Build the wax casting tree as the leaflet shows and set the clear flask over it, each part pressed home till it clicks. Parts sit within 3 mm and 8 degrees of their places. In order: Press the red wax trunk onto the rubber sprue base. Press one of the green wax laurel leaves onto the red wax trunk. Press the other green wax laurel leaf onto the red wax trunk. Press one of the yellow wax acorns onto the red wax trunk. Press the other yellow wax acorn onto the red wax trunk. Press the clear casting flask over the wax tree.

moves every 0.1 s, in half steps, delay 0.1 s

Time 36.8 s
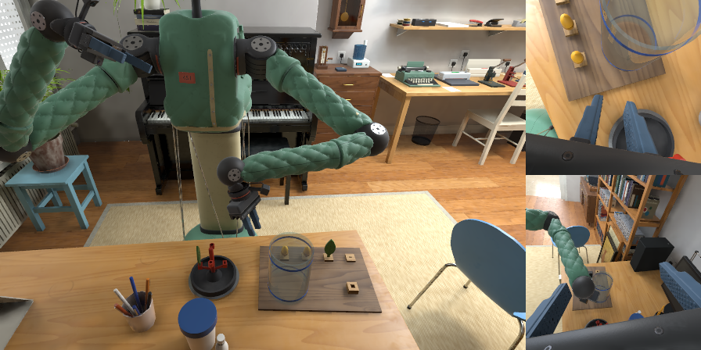C533 R428544426589537475491461408110e297615463 L499671422533593483455500411027e594614481

L600516527501464497500
L608516525501466497500e552476560
L608516522500468500500
L608516517500470500500
L609516515500474500500
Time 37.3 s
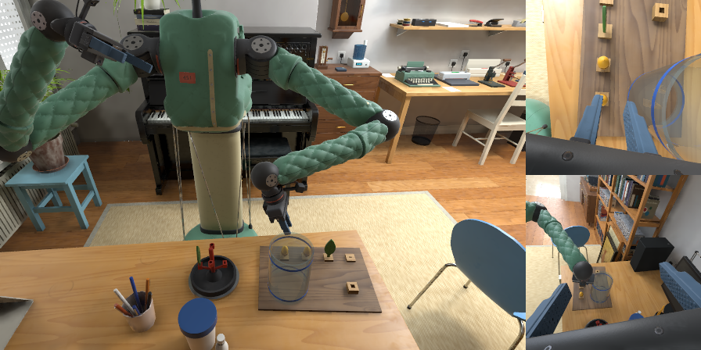C533 R428544426589537475491461408110e297615463 L527675429537593495485500401027e609609499

L605514512499480498500
L601514510499486498500
L586512507500492500500e526470540
L569510506e520472530
L549506504
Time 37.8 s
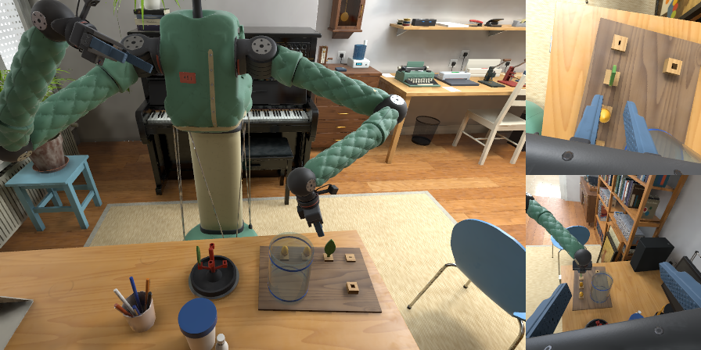C533 R428544426589537475491461408110e297616463 L553678431538593500500500400027e620601516

L533506504
L514504504
L504500502
hold
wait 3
L497500502
